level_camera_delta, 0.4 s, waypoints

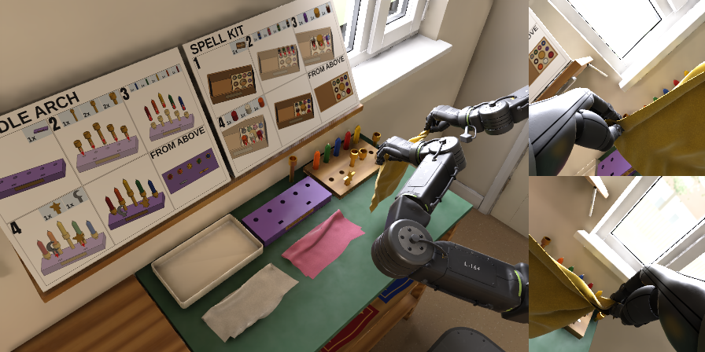R 479 819 976, -22 94 26, -61 -34 72, 0, tips 11 40 103, 19 43 106, 2 41 107, -11 38 102, -24 40 92. L 335 818 853, -22 94 26, 61 34 -72, 0, tips 12 -46 99, 18 -47 105, 4 -47 104, -11 -42 102, -24 -44 92. Base. Camera 1091, 0 72 70, 100 0 0

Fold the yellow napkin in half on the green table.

R500500500499500500500t508535474i495475486m503484490r500500500l500500500 L500500499500500499500t506476482i498521489m500510495l500499500 B500501500
